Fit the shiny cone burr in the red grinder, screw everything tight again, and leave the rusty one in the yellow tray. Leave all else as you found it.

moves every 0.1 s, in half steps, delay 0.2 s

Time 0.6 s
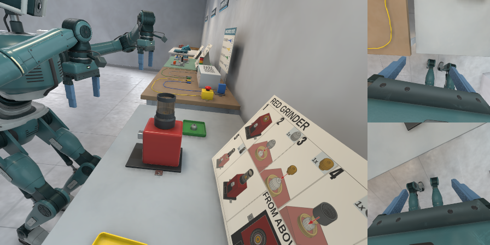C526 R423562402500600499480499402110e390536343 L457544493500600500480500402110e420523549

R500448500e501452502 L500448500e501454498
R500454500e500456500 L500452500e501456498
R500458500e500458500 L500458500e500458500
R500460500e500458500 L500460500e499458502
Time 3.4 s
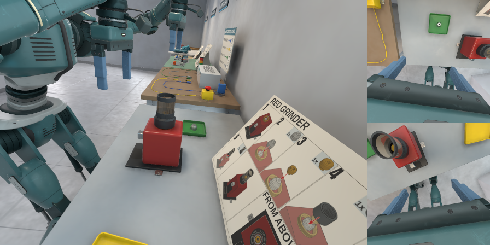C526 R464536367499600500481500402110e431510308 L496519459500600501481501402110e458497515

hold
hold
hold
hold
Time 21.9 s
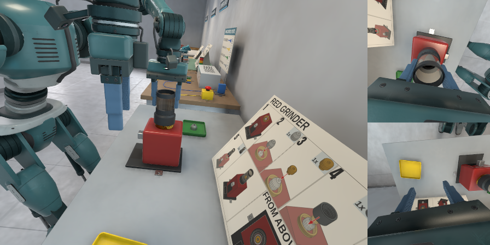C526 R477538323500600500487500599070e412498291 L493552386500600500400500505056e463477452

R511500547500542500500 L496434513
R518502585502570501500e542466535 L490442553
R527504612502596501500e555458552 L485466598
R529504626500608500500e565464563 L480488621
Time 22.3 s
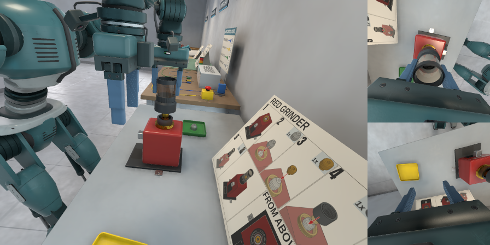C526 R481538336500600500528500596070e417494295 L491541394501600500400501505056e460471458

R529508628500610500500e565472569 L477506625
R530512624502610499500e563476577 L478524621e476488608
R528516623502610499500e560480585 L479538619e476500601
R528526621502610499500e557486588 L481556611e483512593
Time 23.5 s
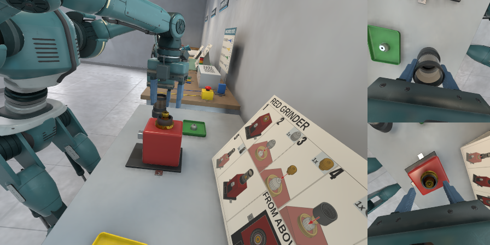C526 R493554386500600500595500470070e444488331 L482585447500600500400500507056e461495511

L500530500498500499518
L500512500
hold
hold
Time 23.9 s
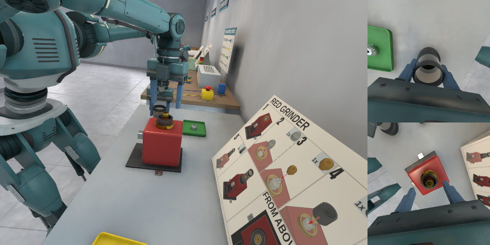C526 R493554386500600500595500470070e444488331 L482591447500600500400500506068e462501511

hold
hold
R501516496
R504534495
R503550497 L500500500
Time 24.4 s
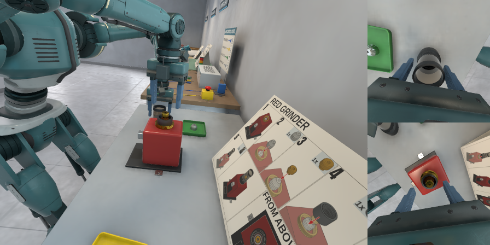C526 R493555386500600500595500470070e444489331 L482591447500600500400500507074e462501511

R500554500
R500546500
R500530500
R500514500
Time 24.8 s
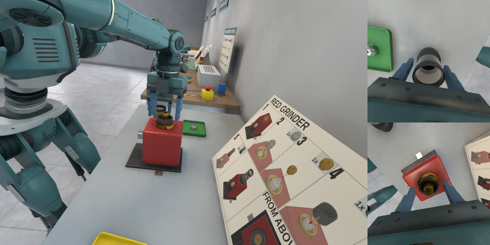C526 R493566386500600499595500470070e446494331 L482591447500600500400500507074e462501511

hold
hold
R500500500502500501460
R500500500502500501460
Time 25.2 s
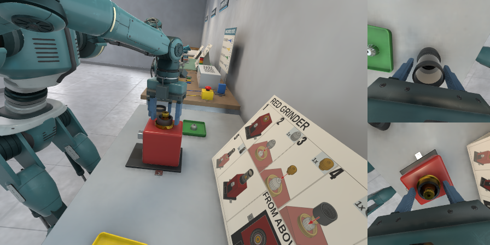C526 R493568386500600500595500470070e446495331 L482591447500600500400500507074e462501511

R500500500500500500460
R500498500500500500460
R500500500500500500490
R500500500500500500490
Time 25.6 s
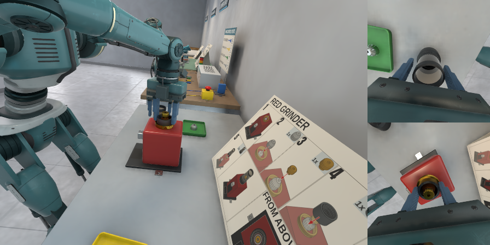C526 R493568386500600500595500470049e446495330 L482591447500600500400500507074e462501511

R500500500500500500490
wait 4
R500488500 L500478500
R500472500 L502450501500500500497
R500444500 L513418500
R497426495 L529408500502500501492
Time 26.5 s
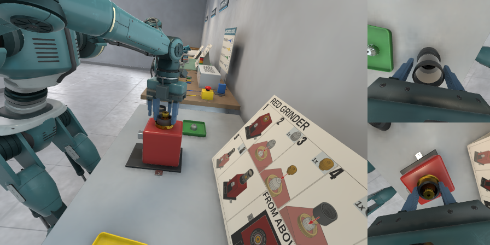C526 R493565386500600500595500470049e446494330 L482586447500600499400500506073e461499512

R489426459 L569432500
R478442418 L607472499500500500494
R472476389 L623504499e533514451
R471512381 L623522501500500500494e539522441
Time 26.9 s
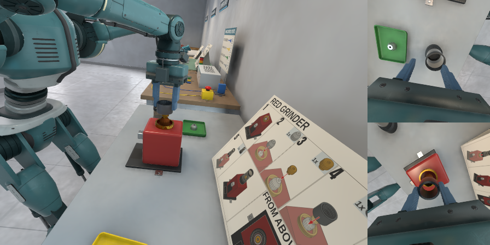C526 R490551377500600500595500470049e440487323 L496572447500600500400500507059e461496510

R472546385 L615550501
R474572398 L596572499501500498497
R479598423 L560580501
R486614444498500499500e486544471 L527574502
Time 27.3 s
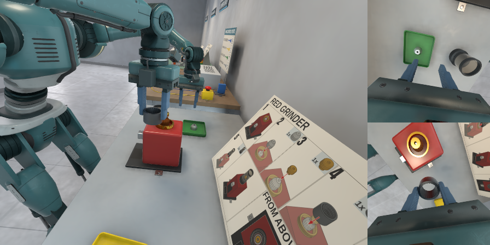C526 R485557355500600501595500470049e428492305 L518579446499600499400499507050e469503497

R490622464e500546485 L508550502
R494622477e510554495 L502524501
R497612489e514548502
R499592496 L500502500
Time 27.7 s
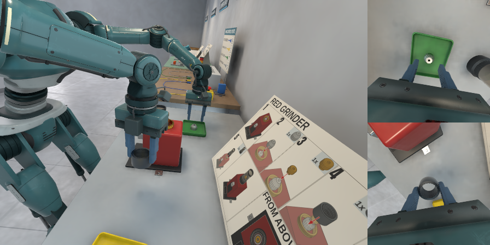C526 R482585344500600500595500470049e427503301 L524592446500600500400500507050e471510493

R500560500
R499532502500500500517
R499512502 L500500500
hold
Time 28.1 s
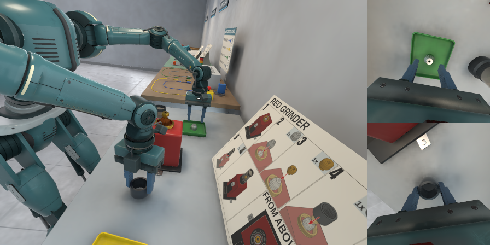C526 R482600343500600500595500470049e430510302 L524592446500600500400500507050e471510494

hold
hold
hold
R501480498
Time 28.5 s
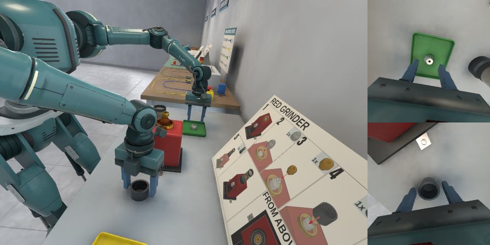C526 R481601344500600500595500470066e430510302 L524592446500600500400500507050e471510493

R500454500500500500495
R501420504500502500500
R502394509500504500492
R505384518
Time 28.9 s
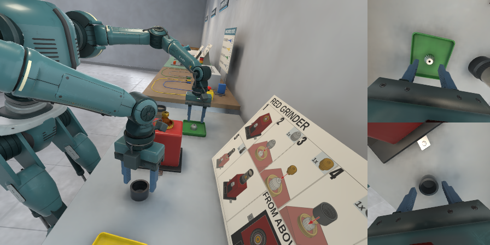C526 R482591344500600500595500469061e428506301 L524592446500600500400500507050e471510493

R507386531500502500495e498444514
R512394552499502502500
R517402570499504502496
R522426588
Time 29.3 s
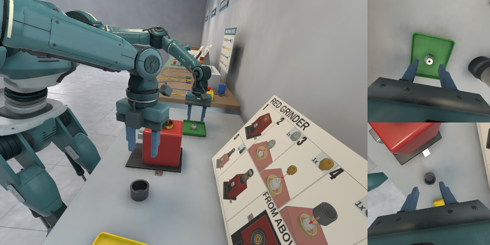C526 R484564352500600500594500467048e428494304 L524592446500600500400500507050e471510493

R528448602500504500495
R531474614
R529496611500502500500
R522526588500502500500
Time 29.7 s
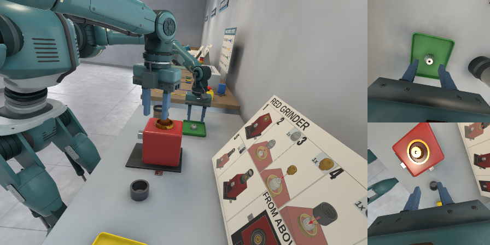C526 R490554375500600499594500465042e438488319 L524592446500600500400500507050e471510493

R516546559502502499500
R508548528
R502534507501500498460
R500518500500500500460
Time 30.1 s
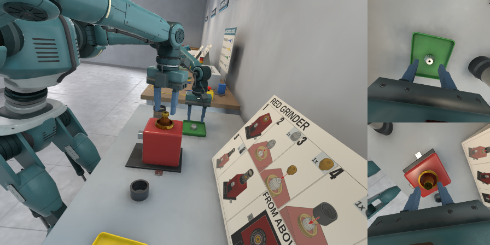C526 R493561386500600500593500464042e445492330 L524592446500600500400500507050e471510493

R500506500500500500460
hold
hold
hold
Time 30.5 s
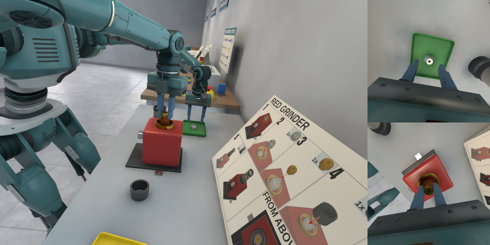C526 R493564386500600500593500464022e446493330 L524592446500600500400500507050e471510493

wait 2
R501500498500454500500
R501500498500406500500
R501500498500388500500e501508496
R501500498498386499500
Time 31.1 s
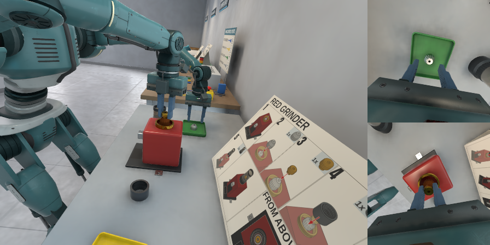C526 R493564386500600500600500497021e446495330 L524592447500600500400500507050e471510494

R501500498498386499500
R502500499498386499500
R502500501500386500500
R502500501500386500500
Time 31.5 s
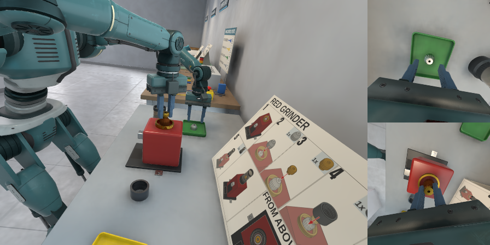C526 R493564386500600500575500566021e446497329 L524592446500600500400500507050e471510493

R502500501501386498500
R502500501501386498500
R502500501499386498500
R502500501498386499500
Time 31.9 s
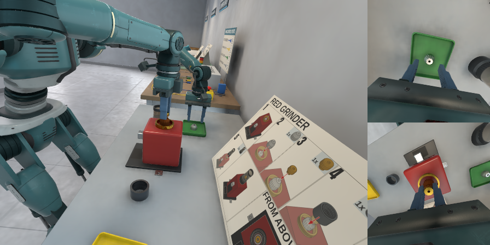C526 R493564385500600500500500600021e446501328 L524592446500600500400500507050e471510493

R502500501500386500500
R501500502500386500500e500502500
R501500502500386500500
R501500502500386500500
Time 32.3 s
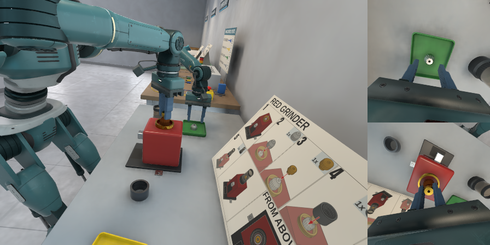C526 R493564385500600500418500557021e447503327 L524592446500600500400500507050e471510493

R501500502501386498500
R501500502501386498500
R501500502499386498500
R499500502499386498500
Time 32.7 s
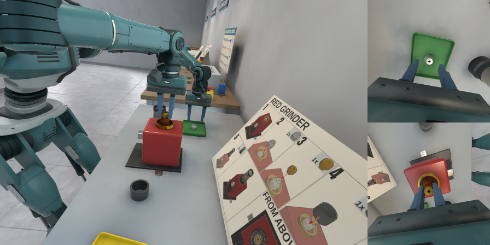C526 R493564385500600500401500487021e447505327 L524592446500600500400500507050e471510493

R499500502500386500500
R499500502500384500500
R499500502500386500500
R499500502500386500500e500500500
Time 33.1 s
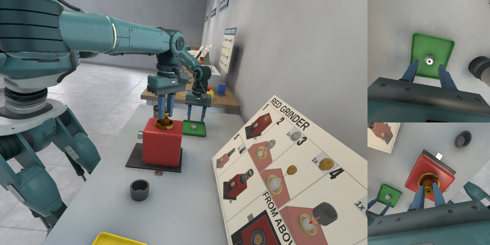C526 R493564385500600500445500417021e447507327 L524592446500600500400500507050e471510494

R499500502498386499500
R499500502498390499500
R499500502500408500500
R499500502500430500515
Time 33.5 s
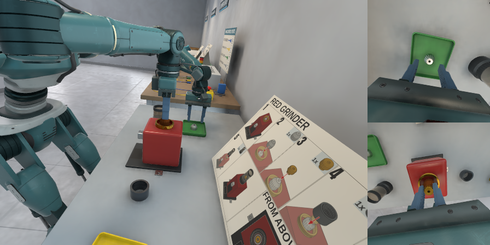C526 R493563385500600500526500403021e447507327 L524592446500600500400500507050e471510493

R500500500500464500513
R498500499500488500500
hold
R500500500
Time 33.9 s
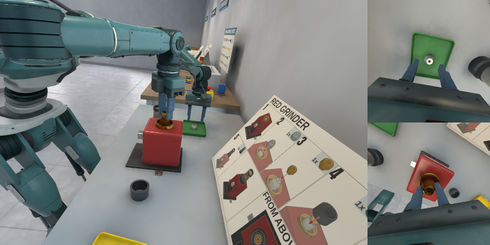C526 R493563386500600500563500423034e447508327 L524592446500600500400500507050e471510494

hold
hold
hold
R500500500500550500500
R500500500500600500500
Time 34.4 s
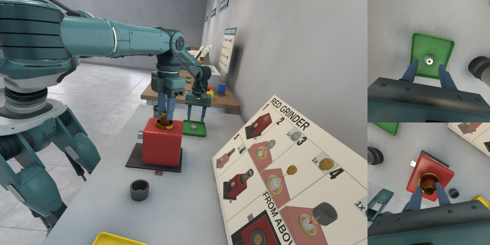C526 R493563386500600500563500423034e447508327 L524592446500600500400500507050e471510493

R500500500500618500500
R500500500500618500500
R500500500502620501500e499486502
R500500500502622501500
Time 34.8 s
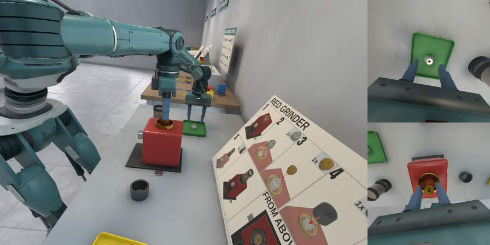C526 R493564386500600500489500401034e447507327 L524592446500600500400500507050e471510493

R500498500500622500500
R500500500500620500500
R500500500502620501500
R500500500502618501500
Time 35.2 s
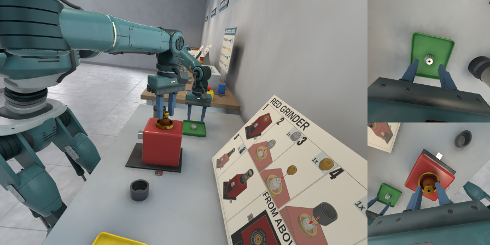C526 R493563386500600500415500448034e447505327 L524592446500600500400500507050e471510493

R501500498500620500500
R500500500500620500500
R500500500500620500500
R500500500500620500500e498484501
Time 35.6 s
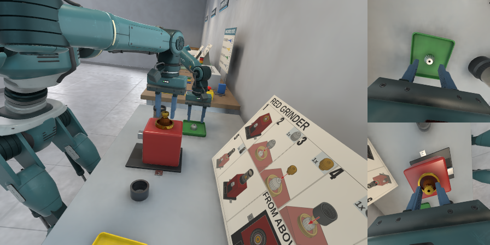C526 R493563386500600500406500534034e447504327 L524592446500600500400500507050e471510494

R500500500502620501500
R500500500502620501500
R500500500500620500500
R500498500500620500500
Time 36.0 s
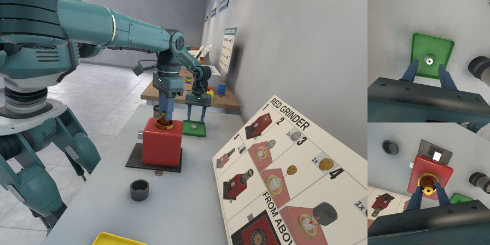C526 R493564385500600500468500595034e447501328 L524592446500600500400500507050e471510493

R500500500500620500500
R500500500500620500500e498484506
R500500500500620500500
R500500500502610501466 L500500500
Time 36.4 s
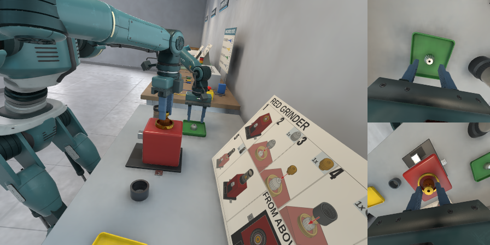C526 R493564386500600500554500584034e446498329 L524592446500600500400500507050e471510493

R500500500500570500500
hold
hold
R502500501500492500500
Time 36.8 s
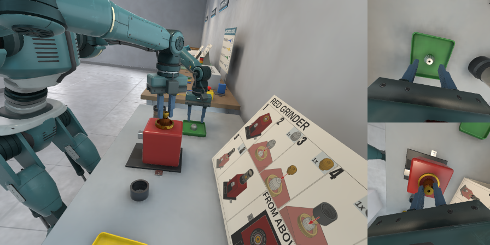C526 R493564385500600500589500545022e446497329 L524592446500600500400500507050e471510493

R500500500500452500500
R500500500500410500500
R500500500500388500500
R500500500500386500500
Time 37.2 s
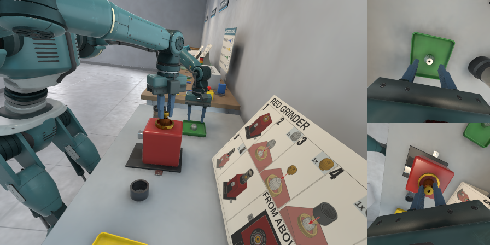C526 R493564385500600500561500579021e446498329 L524592446500600500400500507050e471510493

R502500501500386500500e501506498
R500500500500386500500
R500500500498386499500
R500498500498386499500
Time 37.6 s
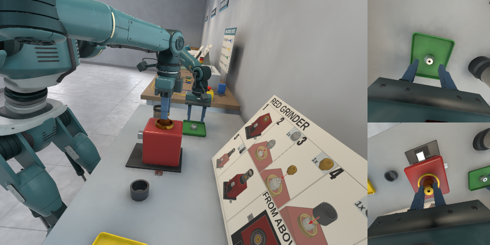C526 R493563385500600500491500600021e446500328 L524592446500600500400500507050e471510493

R499500502498386499500
R499500502498386499500
R500500500500384500500
R500500500500384500500
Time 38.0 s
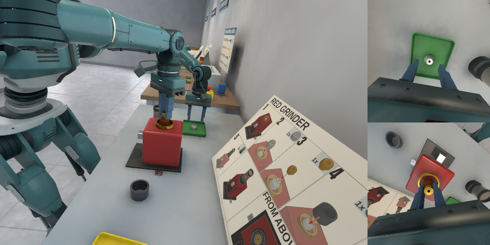C526 R493563385500600500419500559021e447503327 L524592446500600500400500507050e472510493

R500500500498386499500
R499500502499386498500e500500500
R499500502501386498500
R499500502500386500500
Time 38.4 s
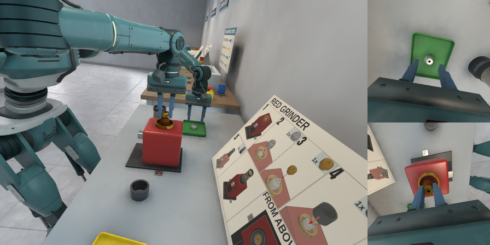C526 R493563385500600500406500466021e447504327 L524592446500600500400500507050e472510493

R499500502500386500500
R499500502500386500500
R499500502500384500500
R499500502498384499500
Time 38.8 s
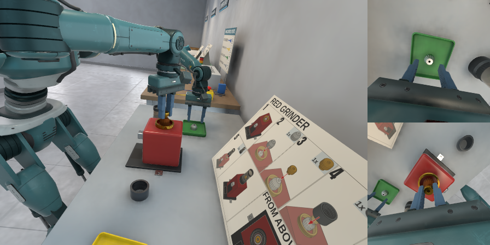C526 R493563385500600500453500411021e447506327 L524592446500600500400500507050e472510493

R499500502499386498500
R499500502500390500500
R499500502500408500500
R499500502500432500514
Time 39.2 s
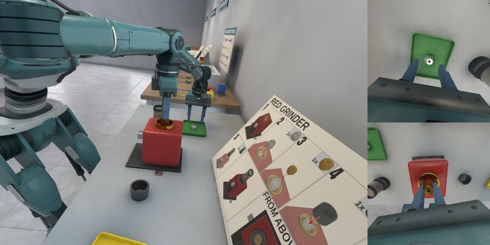C526 R493563385500600500536500407021e447508327 L524592446500600500400500507050e471510493

R499500502500462500513
hold
hold
R501500498
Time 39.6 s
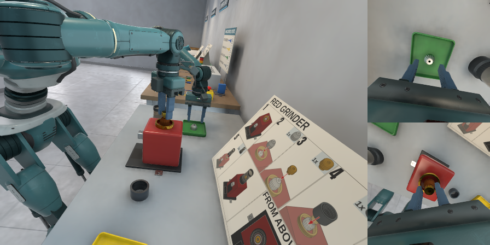C526 R493563386500600500564500423034e447509327 L524592446500600500400500507050e471510493

hold
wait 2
R500500500500550500500e498490499
R500500500500600500500
R500500500500618500500
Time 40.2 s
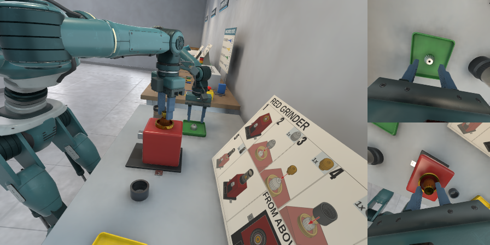C526 R493563385500600500542500409034e447508327 L524592446500600500400500507050e471510493

R502500501502618501500
R500500500502620501500
R500500500500622500500
R500500500500620500500
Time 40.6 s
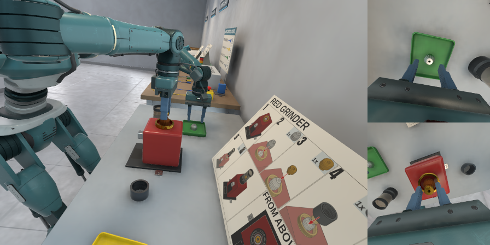C526 R493563385500600500456500410034e447507327 L524592446500600500400500507050e471510493

R500500500502620501500e499486502
R500500500502620501500
R500498500500620500500
R499500502500620500500
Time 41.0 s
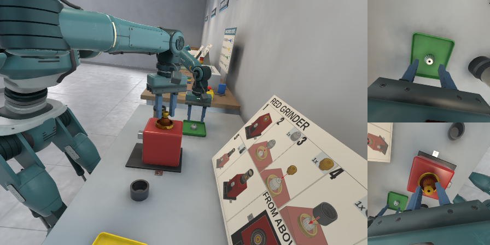C526 R493563385500600500405500467034e447504327 L524592446500600500400500507050e471510493

R500500500502620501500
R500500500502620501500
R500500500500620500500
R500500500500620500500
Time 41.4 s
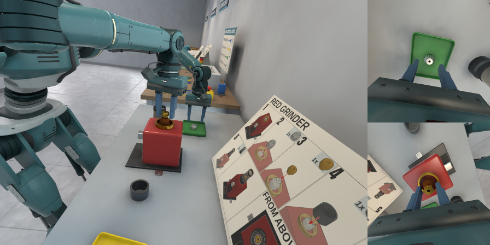C526 R493563386500600500416500554034e447503327 L524592446500600500400500507050e471510493

R500500500500620500500e498486501
R500500500500620500500
R500500500500620500500
R500500500502620501500
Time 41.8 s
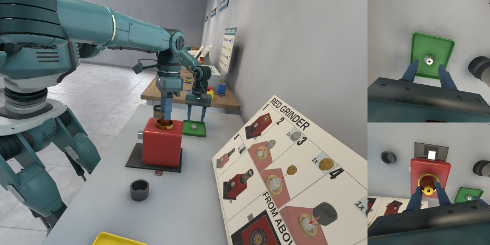C526 R493563386500600500490500599034e447501328 L524592446500600500400500507050e471510493

R500500500502618501500e497482503
R500500500500620500500
R500498500500612500466
R500500500500570500500
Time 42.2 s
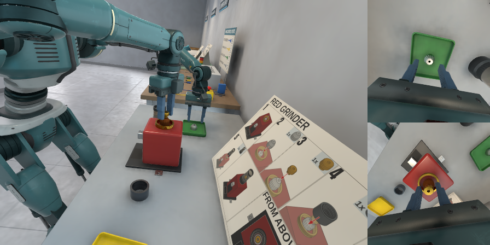C526 R493563386500600500571500570034e446497329 L524592446500600500400500507050e471510493

R500500500500526500500
R500500500
hold
hold
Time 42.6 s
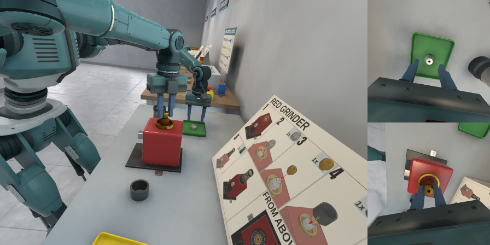C526 R493563386500600500590500544022e446496329 L524592446500600500400500507050e471510493

R502500501500492500500
R502500501500452500500
R502500501500408500500
R502500501500388500500
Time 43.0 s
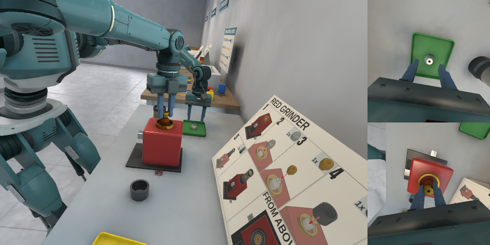C526 R493563386500600500582500557022e446497329 L524592446500600500400500507050e471510493

R502500501498384499500
R502500501498386499500
R502500501500386500500
R502500501500384500500
